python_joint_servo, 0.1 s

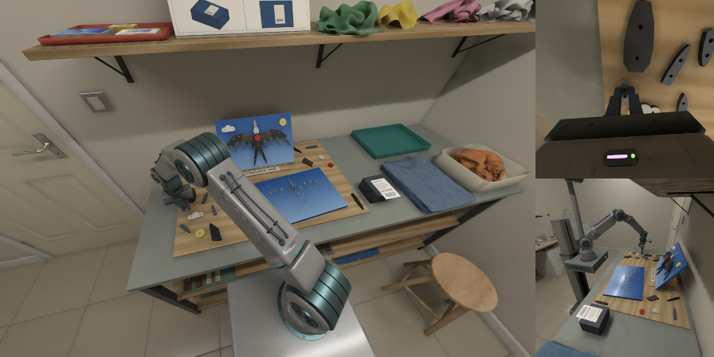R joints -36 52 4 80 -4 49 34, 536 377 860, -1 -1 -100, 12 -99 1, 12. Torso joints 532. Base. Head -14 47. Camera 1 131 1543, 66 -17 -73, -25 -97 0
arm.servo_j([-0.627, 0.906, 0.070, 1.392, -0.073, 0.854, 0.600])
arm.gripper.move(0.012)
torso.move(0.532)
base.move(0.000, 0.000, 0.000)
head.move(-0.253, 0.821)

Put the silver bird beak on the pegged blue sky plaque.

arm.servo_j([-0.586, 0.832, 0.073, 1.457, -0.072, 0.863, 0.563])
arm.gripper.move(0.000)
head.move(-0.252, 0.822)
